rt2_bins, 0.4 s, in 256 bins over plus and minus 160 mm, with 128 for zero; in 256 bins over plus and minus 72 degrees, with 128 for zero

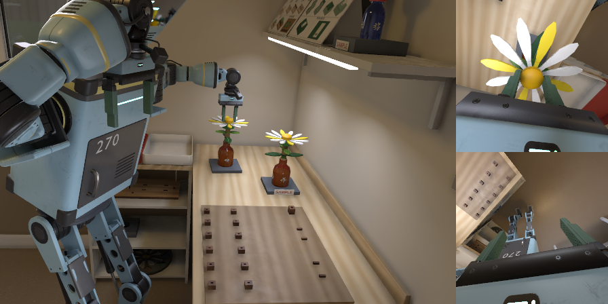R 303 -206 518, 0 0 -100, 0 -100 0, 110. L 159 738 257, -1 0 -100, -83 -56 1, 44. Base. Camera 760 -807 733, -33 87 -36, 92 38 7

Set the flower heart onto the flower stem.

0 128 128 128 128 128 128 0 127 128 127 127 127 38 162 128 128 128
